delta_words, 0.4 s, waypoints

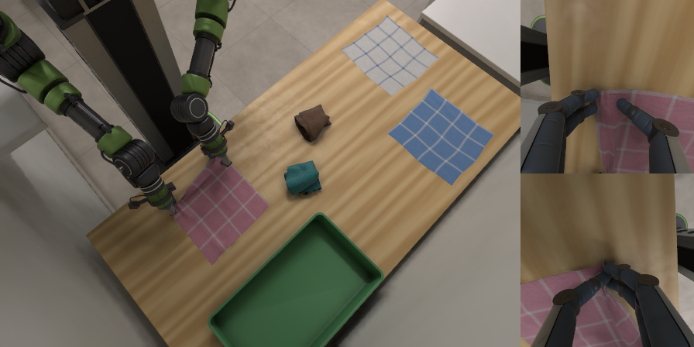R -271 953 235, 0 100 0, -52 0 86, 0, tips 0 -4 145, 12 5 147, -12 4 147. L -130 948 386, -1 100 1, 72 1 -69, 25, tips 0 22 145, 12 -20 146, -12 -20 147. Base. Camera 1750, 1 94 33, 100 -1 0

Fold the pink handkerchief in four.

R left 1 down 2 tipaway 0t500525485i500479488m500479489 L up 5 near 1 tipaway 1 tipleft 2 open 3t500502501i500497500m500499500 B500500500
